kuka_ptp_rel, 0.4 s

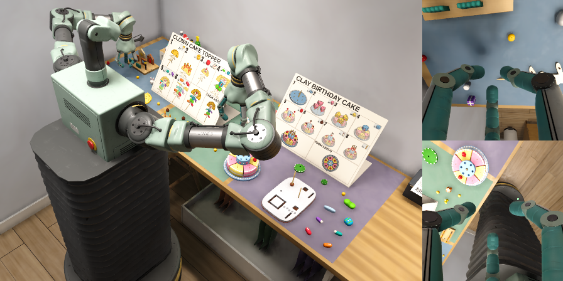R joints 130 68 -98 124 -110 133 8, 331 -328 1111, 0 0 -100, -100 -5 -1, 53, tips 0 -35 147, 30 17 147, -30 18 146. L joints 98 68 -110 90 -121 95 -71, 472 499 871, 0 11 -99, 42 -90 -10, 26, tips 0 21 147, 18 -10 147, -18 -11 146. Torso joints 331. Base. Camera -529 -994 2018, 54 49 -68, 70 -71 4

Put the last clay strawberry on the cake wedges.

R: GRIP(53.1)
L: PTP_REL {A1 -1.05, A2 0.23, A3 -1.69, A4 -15.06, A5 1.62, A6 -4.35, A7 -25.43}
